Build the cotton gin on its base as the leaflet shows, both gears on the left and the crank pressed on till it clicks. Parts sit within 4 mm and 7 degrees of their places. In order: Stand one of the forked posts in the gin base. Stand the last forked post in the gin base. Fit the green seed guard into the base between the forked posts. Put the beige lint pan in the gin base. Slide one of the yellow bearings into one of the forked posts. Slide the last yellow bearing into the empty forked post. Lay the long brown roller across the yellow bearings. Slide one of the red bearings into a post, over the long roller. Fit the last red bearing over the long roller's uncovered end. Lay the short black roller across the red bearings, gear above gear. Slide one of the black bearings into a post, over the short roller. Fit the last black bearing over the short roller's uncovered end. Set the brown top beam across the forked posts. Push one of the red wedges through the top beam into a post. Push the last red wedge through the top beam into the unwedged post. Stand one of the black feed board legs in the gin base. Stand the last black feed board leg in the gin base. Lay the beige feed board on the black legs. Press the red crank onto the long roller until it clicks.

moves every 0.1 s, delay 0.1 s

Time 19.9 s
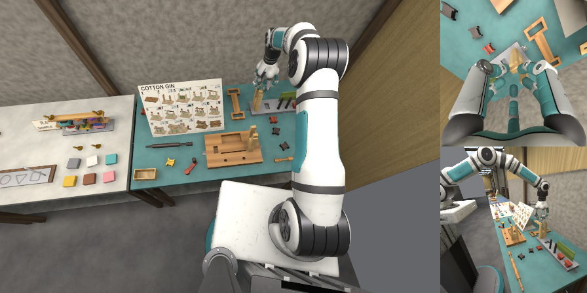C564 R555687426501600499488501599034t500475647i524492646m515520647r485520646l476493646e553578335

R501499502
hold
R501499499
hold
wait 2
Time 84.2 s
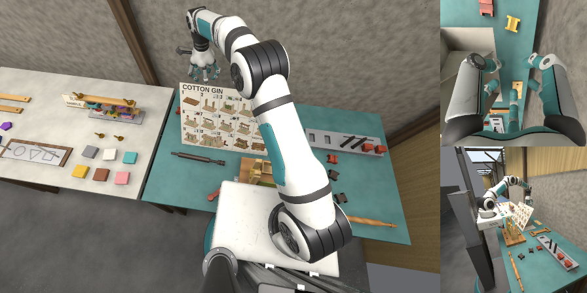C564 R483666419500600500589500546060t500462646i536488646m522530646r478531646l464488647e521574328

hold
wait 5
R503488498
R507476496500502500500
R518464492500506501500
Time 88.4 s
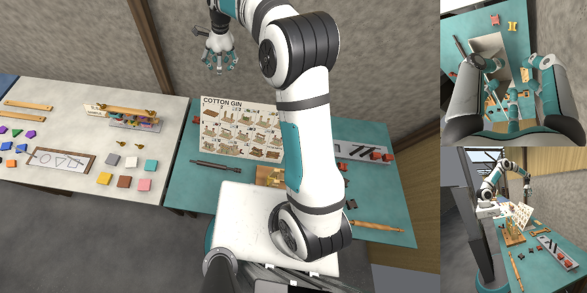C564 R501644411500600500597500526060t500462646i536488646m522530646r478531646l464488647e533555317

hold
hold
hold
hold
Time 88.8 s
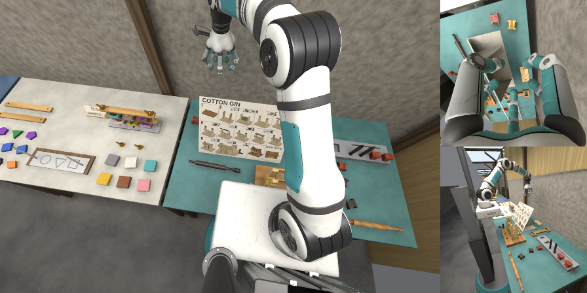C564 R501643412500600500597500526060t500462646i536488646m522530646r478531646l464488647e531555317

hold
hold
hold
hold
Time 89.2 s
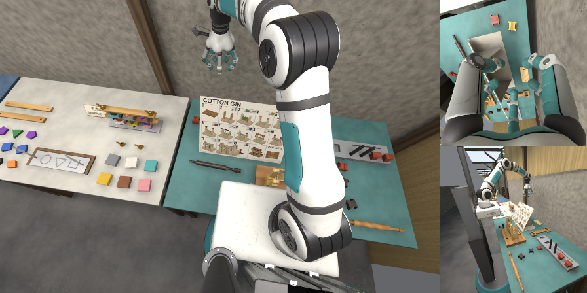C564 R501643412500600500597500526060t500462646i536488646m522530646r478531646l464488647e532555317

R496504500500505500500
R490512501500511500500
R484529503500517500500
R480545504500521500500
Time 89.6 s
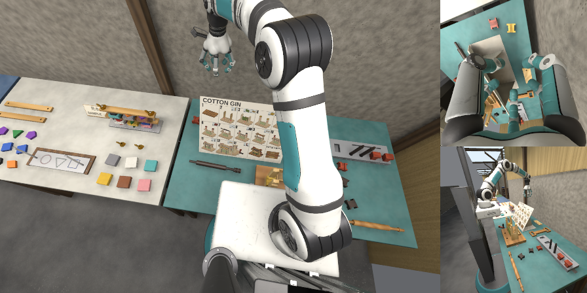C564 R497648413500600500599500515060t500462646i536488646m522530646r478531646l464488647e530557319

R479555504500522500500
R480558504501521500500
R483559503501518500500
R484559502501516500500
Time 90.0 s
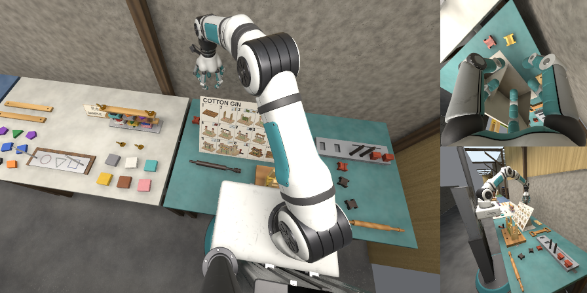C564 R488673415501600500598499482060t500462646i536488646m522530646r478531646l464488647e524569326

R487560502501514501500
R490560502501512501500
R493554501501508500500
R496545500501504500500
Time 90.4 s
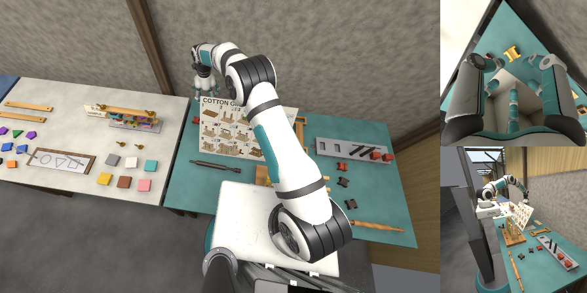C564 R483697416500600500593499464060t500462646i536488646m522530646r478531646l464488647e519587333

R499530499501502501500
R500516498
R501506499
R501502499500500500500
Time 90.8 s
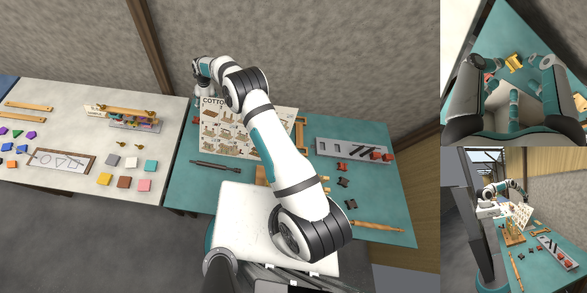C564 R482712416500600500592500460060t500462646i536488646m522530646r478531646l464488647e517597335

hold
hold
hold
R501509500
R501519500
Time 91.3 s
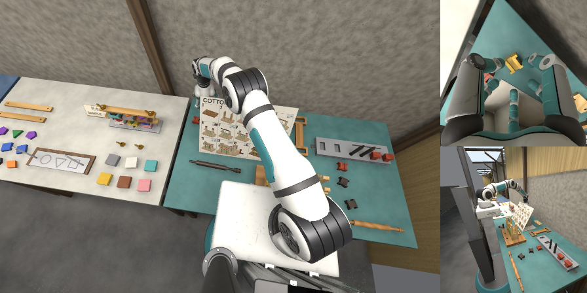C564 R482713416500600500592500460060t500462646i536488646m522530646r478531646l464488647e517598335

R501527500
R500527500
R501521498
R501511498
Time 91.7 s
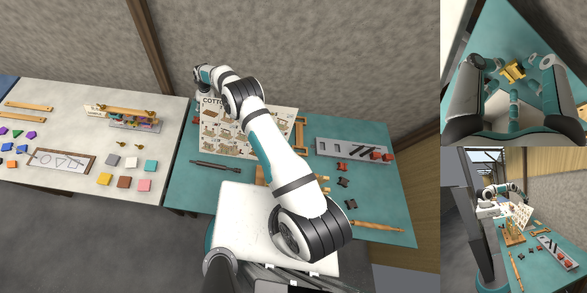C564 R482724417500600500592500460060t500462646i536488646m522530646r478531646l464488647e517608337

R501504499
hold
hold
hold
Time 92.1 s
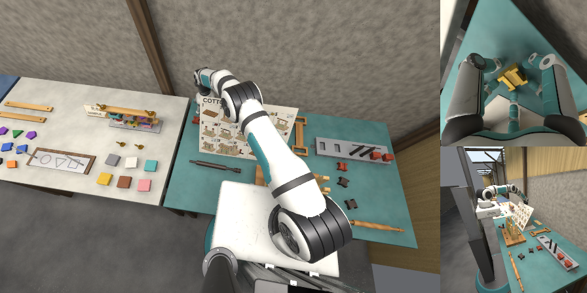C564 R482727417500600500592500460060t500462646i536488646m522530646r478531646l464488647e516611337

hold
Rt500506501i506498500m498497501r502497501l495498500
Rt500505502
Rt500506501i506498500l495498500
Rt500508499i506498500m497497500r502497500l494498500
Rt500509498i506498500m497496500r502496500l494498500
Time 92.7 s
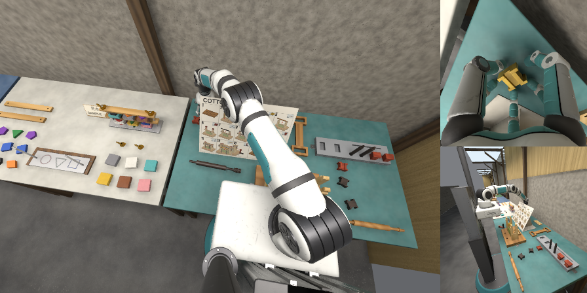C564 R482727417500600500592500460053t500467648i542486646m521528647r480529647l459487647e516611337

Ri506498500m497496500r502496500l494498500
Rt500503500i506498500m497496500r503496500l494498500
Rt500502500m497495499r503496500
Rt500503500m496494498r503496499
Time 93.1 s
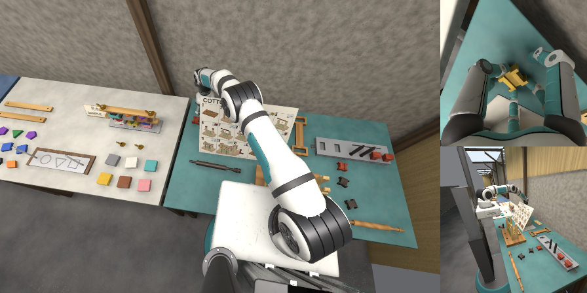C564 R482727417500600500592500460043t500474647i548484646m518525648r482525647l453485647e516611337

Rt500505499m496493497r503495499
Rt500506498m496493497r504494498l499500500
Rt500508497m496493497r504493497
R501498499t500509496m496493497r504492497
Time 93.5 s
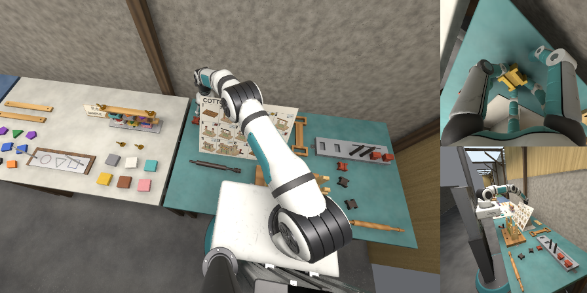C564 R482727417500600500592500460040t500474648i550483646m517523647r483524648l450484647e516611337

R501491499
R501482499
R501473498
R500468498
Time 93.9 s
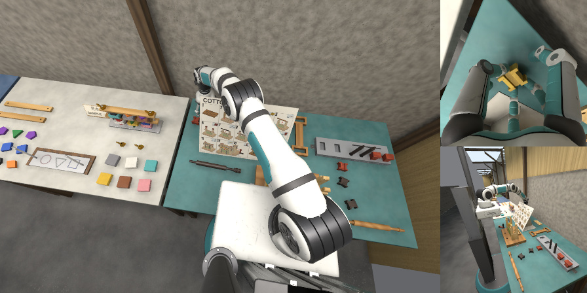C564 R482724417500600500592500460039t500475647i551483646m516523647r484523647l450484647e517608336

R500473499
R501483499
hold
R501497499
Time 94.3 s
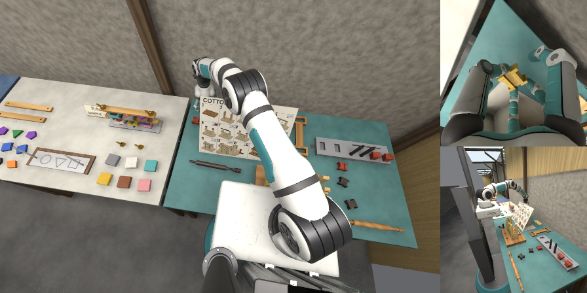C564 R482713417500600500592500460039t500475647i551483646m516523647r484523647l450484647e517599336

hold
hold
R502489498
R504477499
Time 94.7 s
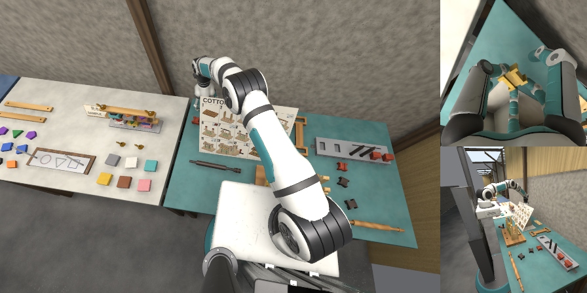C564 R482712417500600500592500460039t500475647i551483646m516523647r484523647l450484647e517599335

R509461500
R516450500
R524444501500499500500
R529446499
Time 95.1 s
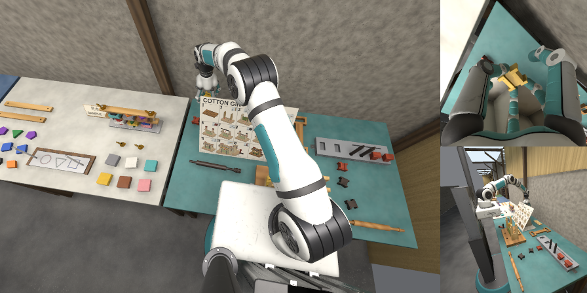C564 R487694417500600500592500460039t500475647i551483646m516523647r484523647l450484647e520587333

R532448496500499500500
R534449493
R535451487499499500500
R535454480499498500500
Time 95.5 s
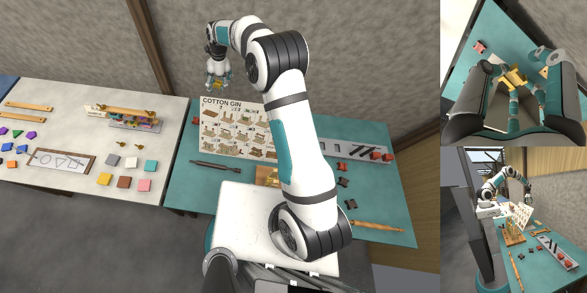C564 R501672416500600501592501462039t500475647i551483646m516523647r484523647l450484647e528569327

R533458472
R530463465500498499500
R523474462
R516487464499499500500
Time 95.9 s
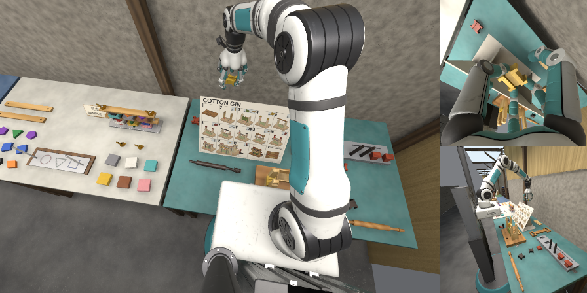C564 R514655403500600501593501464039t500475647i551483646m516523647r484523647l450484647e536551314

R510500475499499500500
R505506487
R502505495
hold
